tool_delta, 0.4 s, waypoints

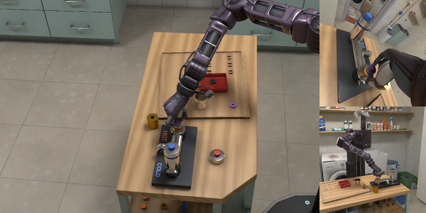R -11 1228 1114, 0 100 0, -79 0 -61, 11, tips 14 23 90, 14 55 92, 6 38 52, -8 35 47, -18 35 42. Base. Camera 1319, -4 72 70, 100 6 0

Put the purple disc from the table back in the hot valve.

R500499504500500500489t499503499i501493497m500500500r500501500l500500500 B500500500
